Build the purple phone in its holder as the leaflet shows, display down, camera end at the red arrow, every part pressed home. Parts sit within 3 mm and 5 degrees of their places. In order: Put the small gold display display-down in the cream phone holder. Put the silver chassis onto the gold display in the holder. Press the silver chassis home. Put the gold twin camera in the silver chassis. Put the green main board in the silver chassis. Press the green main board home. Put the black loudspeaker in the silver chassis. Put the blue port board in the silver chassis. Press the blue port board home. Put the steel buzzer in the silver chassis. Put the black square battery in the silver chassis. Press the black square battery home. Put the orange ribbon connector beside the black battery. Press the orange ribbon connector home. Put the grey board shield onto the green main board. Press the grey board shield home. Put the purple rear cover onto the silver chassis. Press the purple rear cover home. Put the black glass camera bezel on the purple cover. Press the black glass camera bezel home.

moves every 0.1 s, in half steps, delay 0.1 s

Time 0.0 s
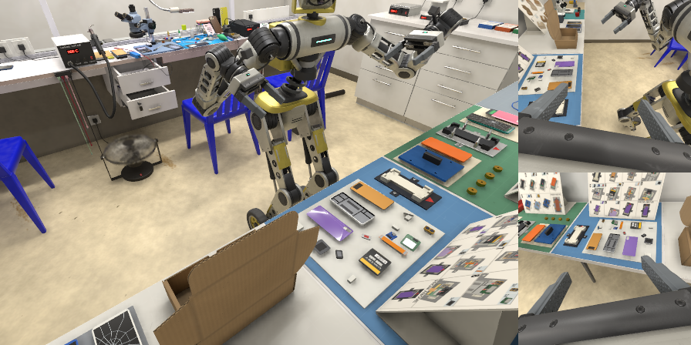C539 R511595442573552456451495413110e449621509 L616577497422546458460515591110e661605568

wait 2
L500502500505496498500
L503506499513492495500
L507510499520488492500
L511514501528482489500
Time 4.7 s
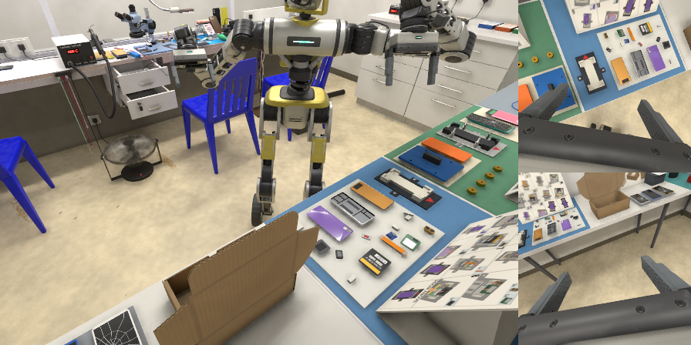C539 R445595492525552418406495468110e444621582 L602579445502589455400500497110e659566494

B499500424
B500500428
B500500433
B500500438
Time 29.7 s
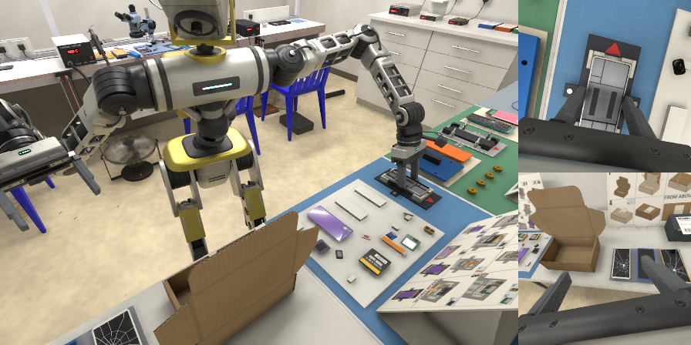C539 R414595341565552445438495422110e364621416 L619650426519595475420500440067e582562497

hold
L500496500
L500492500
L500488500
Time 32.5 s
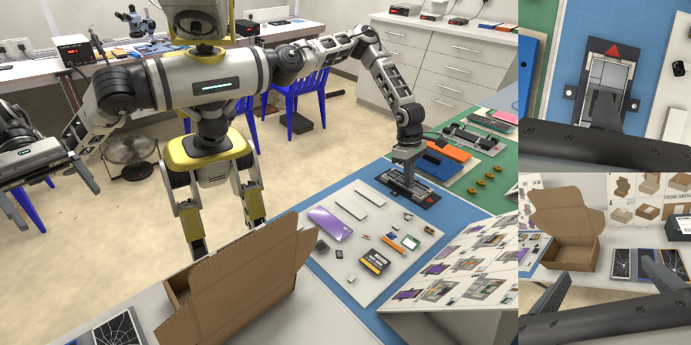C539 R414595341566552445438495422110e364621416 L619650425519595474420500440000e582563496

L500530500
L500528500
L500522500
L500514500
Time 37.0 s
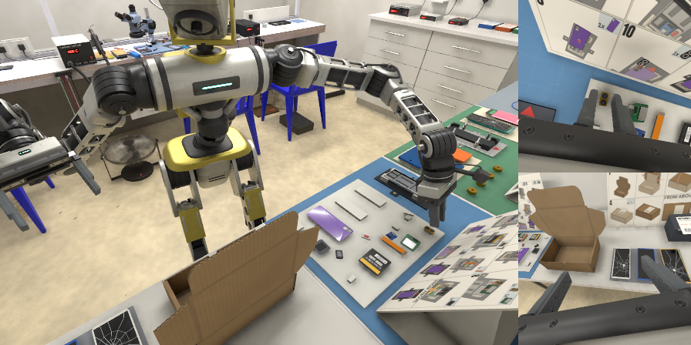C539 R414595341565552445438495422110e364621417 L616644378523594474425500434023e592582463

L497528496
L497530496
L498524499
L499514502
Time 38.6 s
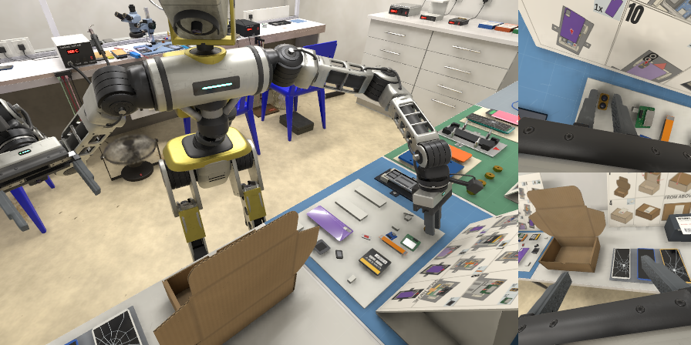C539 R414595341565552445438495422110e364621417 L616651378523594473424500435023e591584462

L500500500500500500500
hold
L500498500
L500494500
L502480505
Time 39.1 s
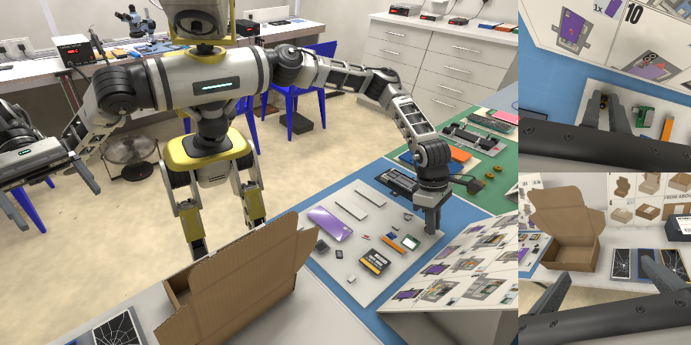C539 R414595341565552445438495422110e364621417 L616651378523594473424500435014e591584462

L504462515
L513454537500502500500
L522460566
L530474585500504500500
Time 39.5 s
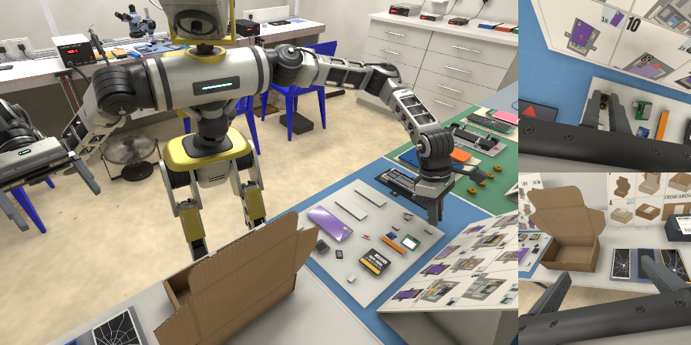C539 R414595341565552445438495422110e364621417 L617644381523594473423500436014e592581466

L531488593500504500500
L533498593500504500500
L533506593500506500500
L529514587
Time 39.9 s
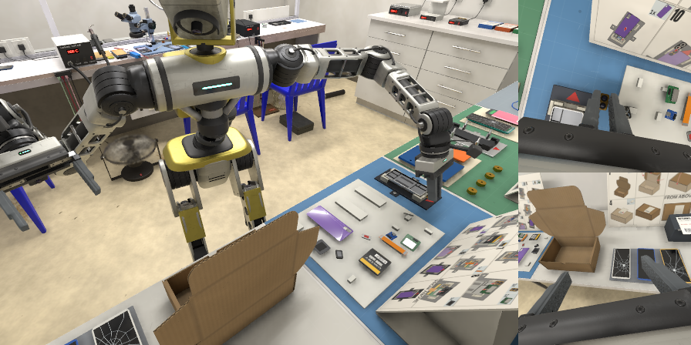C539 R414595341565552445438495422110e364621417 L624641400522593472422500438014e589573482

L525520577502502501500
L519522558502502501500
L513520537500502500500
L507514519
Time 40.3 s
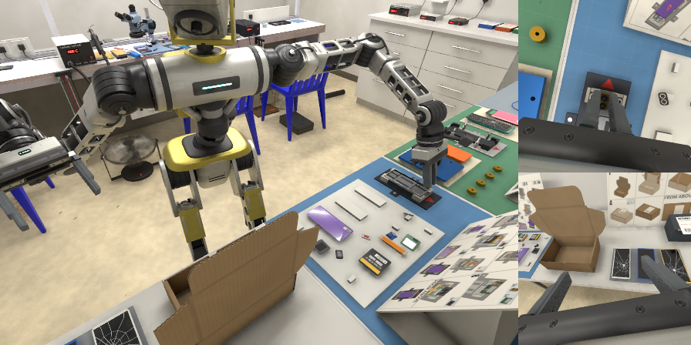C539 R414595341565552445438495422110e364621417 L629644416521594472420500440014e585567491

L502506505
hold
hold
L500504500
L500506500
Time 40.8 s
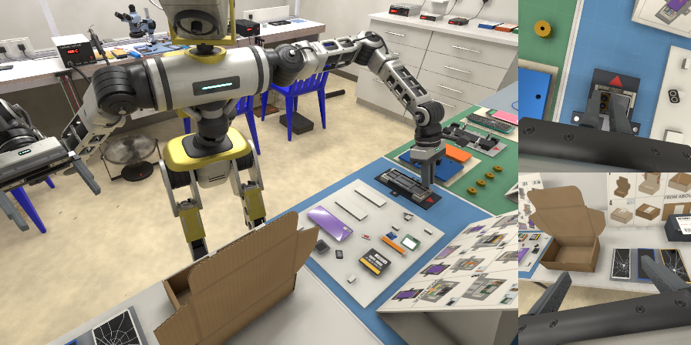C539 R414595341565552445438495422110e364621417 L630646419521594472420500440014e585566492

L500508500
L500508500
L500508500
L500508500
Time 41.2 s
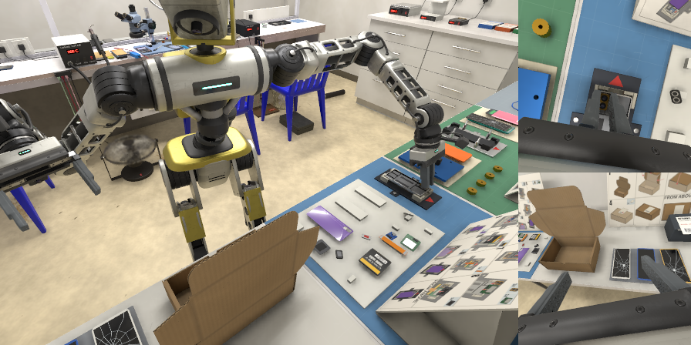C539 R414595341565552445438495422110e364621417 L630648419521594472420500440014e585567491

L500506500
L500504500
L502502501
L503500499
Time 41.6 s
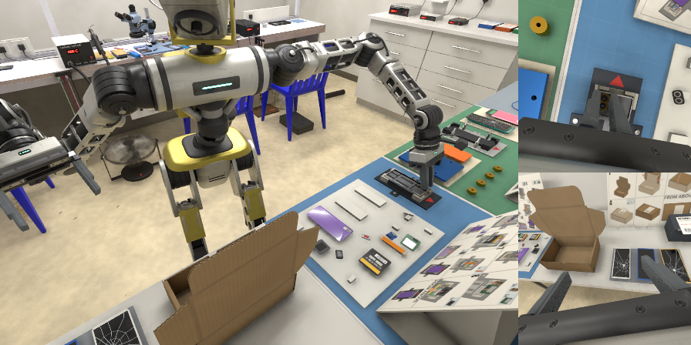C539 R414595341565552445438495422110e364621417 L630649419521594472420500440014e585567491

L504500500
hold
L503500499
L501502498
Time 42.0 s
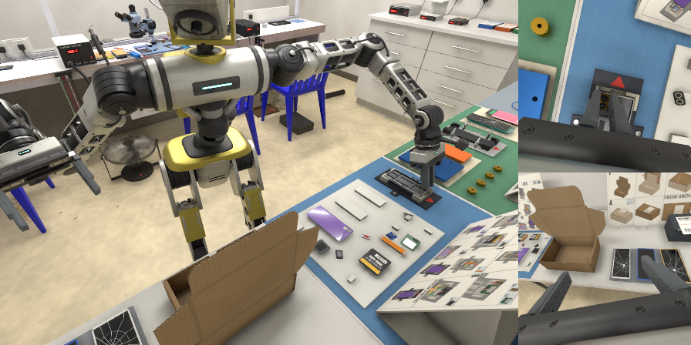C539 R414595341565552445438495422110e364621417 L630649419521594472420500440014e585567491

hold
L500502500
hold
hold
L500502500500500500506
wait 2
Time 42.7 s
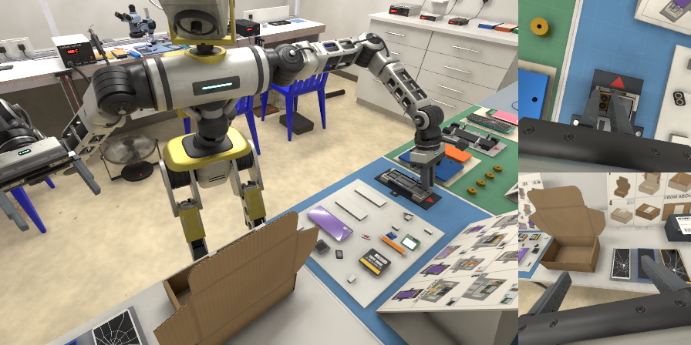C539 R414595341565552445438495422110e364621417 L630649419521594472420500440020e585567490

hold
L500496500
L500492500
L500490500
hold
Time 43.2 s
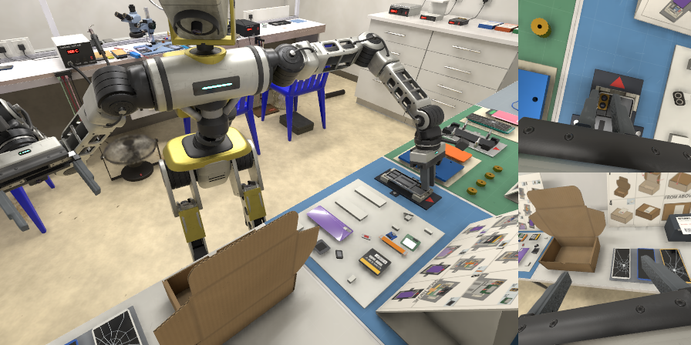C539 R414595341565552445438495422110e364621417 L630649419521594472420500440020e585567491

hold
hold
L500500500500500500480
hold
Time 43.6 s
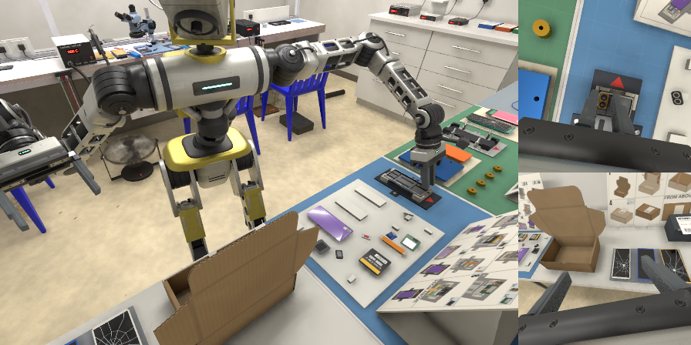C539 R414595341565552445438495422110e364621417 L630648419521594472420500440018e585567491

hold
hold
L499500497
L496500494
L496504494
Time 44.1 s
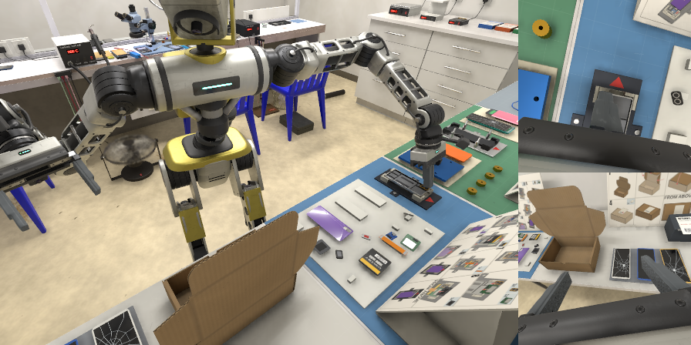C539 R414595341565552445438495422110e364621417 L630648418521594472420500440000e585567491

L497508496
L500512500
L500512500
hold
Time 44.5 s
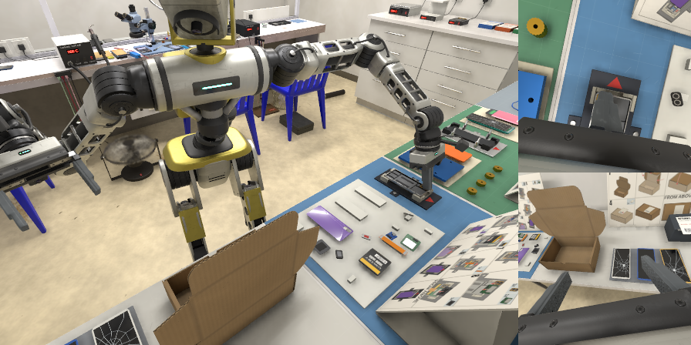C539 R414595341565552445438495422110e364621417 L630649418521593472420500440000e586568490

L499506502
L499504502
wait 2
L499494502
L499484502
L502476501
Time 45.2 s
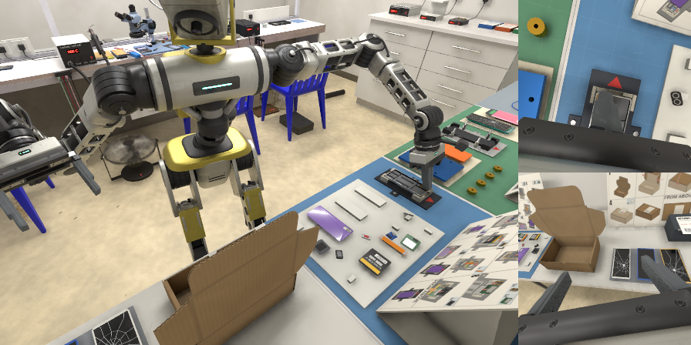C539 R414595341565552445438495422110e364621417 L630649418521594472420500440000e586567490

L500476500
hold
L500496500
hold
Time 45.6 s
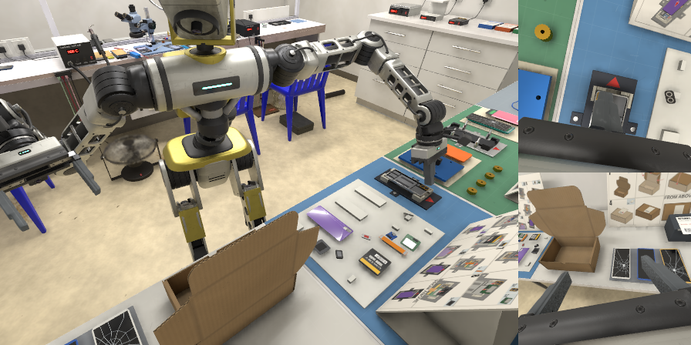C539 R414595341565552445438495422110e364621417 L630645418521594472420500440000e585566491

hold
L494496490502504501535
L485492480504512502500
L473488460507524503500
L461486443513538502500
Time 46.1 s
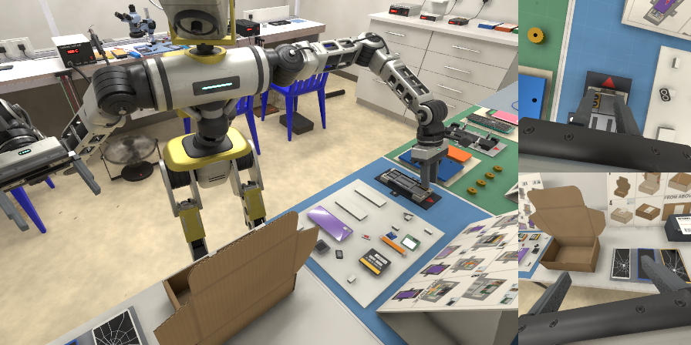C539 R414595341565552445438495422110e364621417 L628644415519594472416501445035e585567491

L452488428517552493500
L450492420518562482500
L450494416521568470500
L450496414523572462500e518532426
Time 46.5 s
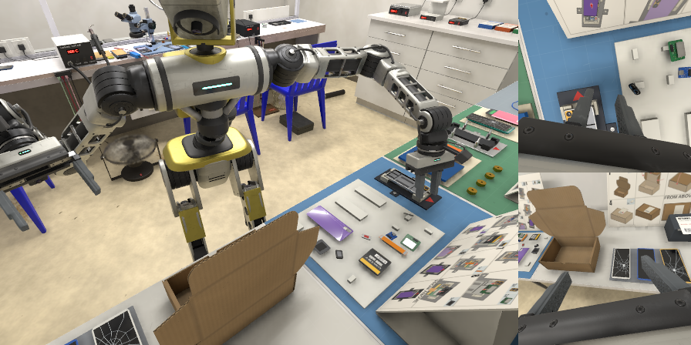C539 R414595341565552445438495422110e364621417 L618641400517596478402513483035e589573482

L452500415528570465500
L451504417538566472500
L447514421550564489500
L446516427559560502500
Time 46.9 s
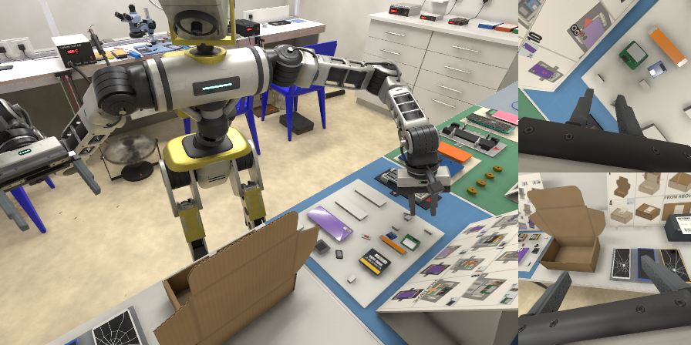C539 R414595341565552445438495422110e364621416 L607642382529595489413531538035e592581463

L451520436557552510500
L454522447550542515500
L469520463532528511500
L484516479516516503500
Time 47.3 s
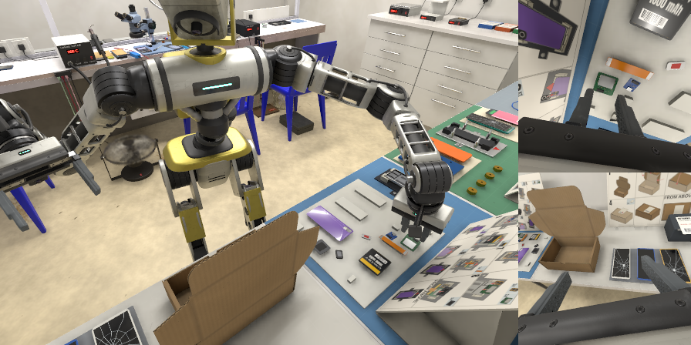C539 R414595341565552445438495422110e364621416 L597646369523596518432503573035e587586433

L495510493506508501500
hold
hold
L502508501498498499500
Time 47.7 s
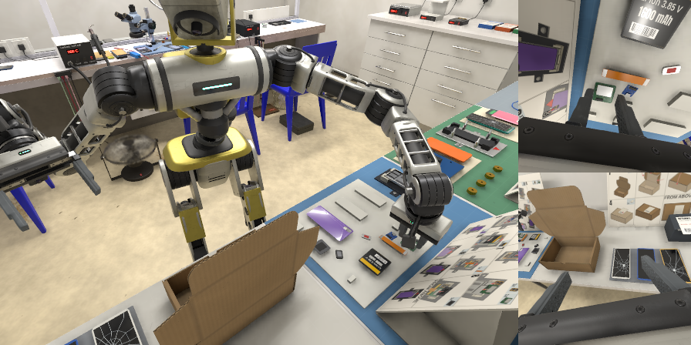C539 R414595341565552445438495422110e364621416 L596648367523595521436498577035e584587427

L505516503497498501500
L506522505497498501500
L506522505
L503518504
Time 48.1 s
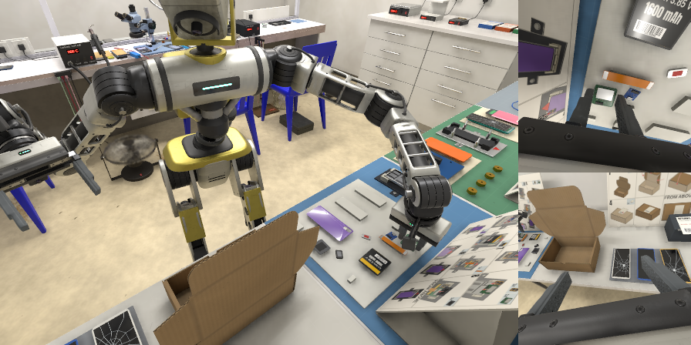C539 R414595341565552445438495422110e364621416 L597651368522595520435499576035e584588428

L502512501
L502506501
hold
hold
